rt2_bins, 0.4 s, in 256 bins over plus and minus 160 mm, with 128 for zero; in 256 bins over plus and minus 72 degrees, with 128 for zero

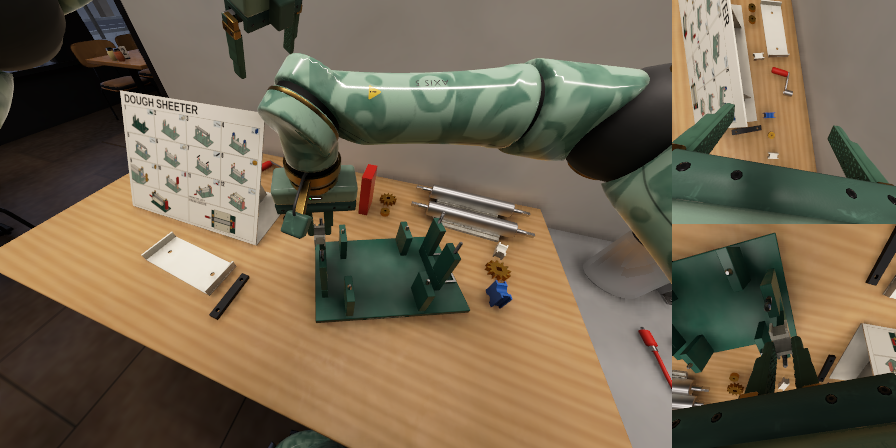R 455 57 155, 16 2 -99, -15 99 -1, 19. L 697 180 355, 42 32 -85, 80 -58 18, 110. Base. Head 5 47. Camera 193 7 445, 68 6 -73, 8 -100 0

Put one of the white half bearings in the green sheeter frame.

0 123 125 126 128 128 128 224 128 128 128 128 128 128 0 128 128 128 128 128
